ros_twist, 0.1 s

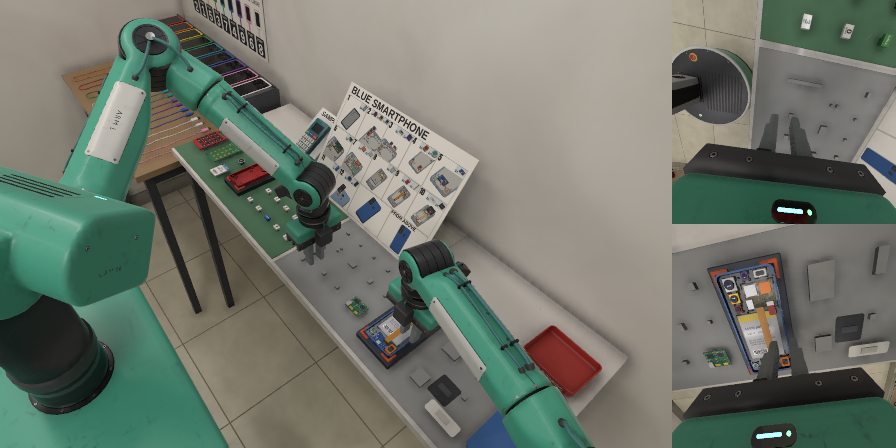R 546 -45 52, -1 0 -100, 1 -100 0, 16. L 503 219 65, -1 0 -100, 100 2 -1, 17. Base. Camera 138 -329 839, 43 55 -71, 80 -61 1

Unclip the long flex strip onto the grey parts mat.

right_twist: {linear: {x: 0.022, y: 0.061, z: -0.017}, angular: {x: 0.00, y: 0.00, z: 0.00}}
right_gripper: {position: 0.016}
left_twist: {linear: {x: 0.000, y: 0.004, z: -0.001}, angular: {x: 0.00, y: 0.00, z: 0.00}}
left_gripper: {position: 0.017}
cmd_vel: {linear: {x: 0.000, y: 0.000}, angular: {z: 0.00}}
